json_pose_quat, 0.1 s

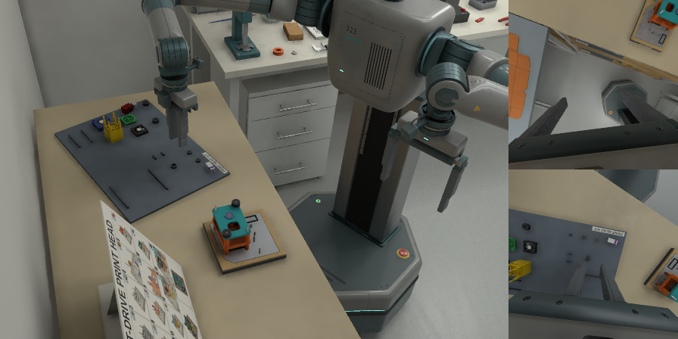R 584 -268 120, 0 0 -100, 11 99 0, 33. L 454 347 251, 0 0 -100, 0 -100 0, 128. Base. Camera 1342 647 1043, -58 -49 -66, -67 74 4
{"right": {"position": [0.584, -0.268, 0.120], "rotation": [0.001, 0.057, 0.998, 0.001], "gripper": 0.033}, "left": {"position": [0.454, 0.347, 0.251], "rotation": [0.000, 1.000, 0.001, -0.002], "gripper": 0.128}, "base": [0.000, 0.000, 0.000]}

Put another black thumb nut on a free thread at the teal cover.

{"right": {"position": [0.548, -0.349, 0.117], "rotation": [0.000, -0.165, 0.986, 0.001]}, "left": {"position": [0.453, 0.347, 0.251], "rotation": [0.000, 1.000, 0.001, -0.001]}}
